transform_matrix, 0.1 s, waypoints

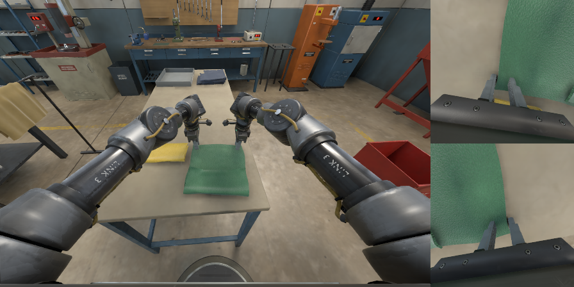R 685 -123 836, -2 8 -100, 100 -2 -2, 27. L 688 101 836, -2 -9 -100, -100 1 2, 27. Base. Head 0 45. Camera 129 0 1405, 71 0 -71, 0 -100 0
right matrix: 0.022 1.000 -0.018 0.685 0.996 -0.020 0.082 -0.123 0.082 -0.020 -0.996 0.836; gripper: 0.027
left matrix: -0.010 -1.000 -0.023 0.688 -0.996 0.012 -0.088 0.101 0.088 0.022 -0.996 0.836; gripper: 0.027
base: 0.000 0.000 0.000
head: -0.001 0.785

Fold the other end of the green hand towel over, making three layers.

right matrix: 0.021 1.000 -0.018 0.684 0.996 -0.019 0.083 -0.123 0.082 -0.019 -0.996 0.832
left matrix: -0.011 -1.000 -0.023 0.686 -0.996 0.013 -0.088 0.101 0.088 0.022 -0.996 0.833
